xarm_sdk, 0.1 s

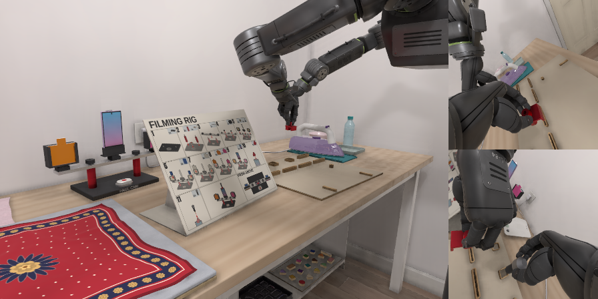R 545 -126 229, 0 0 -100, 85 52 -1, 18, tips 12 23 105, 20 53 106, 5 54 106, -8 35 50, -18 34 45. L 481 -47 217, 0 -1 -100, -13 99 0, 9, tips 13 -29 104, 20 -50 105, 5 -51 105, -8 -35 49, -18 -35 44. Base. Camera -154 866 356, 72 -66 -22, -68 -73 1
right.set_servo_cartesian([545.0, -126.1, 228.9, -179.7, 0.0, 121.6])
right.set_gripper_position(193)
right.move_thumb(12.3, 22.5, 104.7)
right.move_index(20.1, 52.5, 105.8)
right.move_middle(5.3, 54.3, 105.5)
right.move_ring(-8.2, 35.3, 50.2)
right.move_little(-18.1, 34.2, 45.0)
left.set_servo_cartesian([481.5, -46.7, 216.6, -179.7, -0.1, -172.6])
left.set_gripper_position(95)
left.move_thumb(12.8, -29.0, 104.1)
left.move_index(19.6, -50.3, 105.0)
left.move_middle(5.1, -50.9, 104.7)
left.move_ring(-8.1, -34.8, 48.8)
left.move_little(-18.2, -34.8, 44.2)
base.move(0.0, 0.0, 0.0)

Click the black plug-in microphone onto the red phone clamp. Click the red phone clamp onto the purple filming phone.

right.set_servo_cartesian([562.6, -100.1, 244.8, -180.1, -0.2, 122.0])
right.set_gripper_position(33)
right.move_thumb(12.6, 28.8, 103.6)
right.move_index(20.0, 48.8, 105.2)
right.move_middle(5.2, 51.2, 104.4)
right.move_ring(-8.3, 35.4, 49.6)
right.move_little(-17.8, 33.9, 45.3)
left.set_servo_cartesian([529.5, -5.7, 252.6, -179.9, 0.0, -170.1])
left.set_gripper_position(0)
left.move_thumb(13.0, -35.3, 102.3)
left.move_index(19.4, -48.3, 104.5)
left.move_middle(5.0, -47.3, 103.1)
left.move_ring(-8.2, -34.4, 49.2)
left.move_little(-17.8, -34.4, 44.5)
base.move(0.1, 0.1, 0.0)
